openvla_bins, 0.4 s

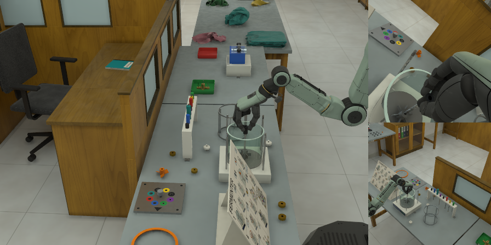R 263 18 1866, 0 87 49, -100 -5 8, 9, tips 20 41 148, 31 69 150, 8 69 149, -14 51 67. Base. Camera 1151, -3 -87 -49

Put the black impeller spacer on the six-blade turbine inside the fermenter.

129 143 136 128 128 128 0 128 128 128 128 128 128 128 128 128 128 128 128 128 128 128
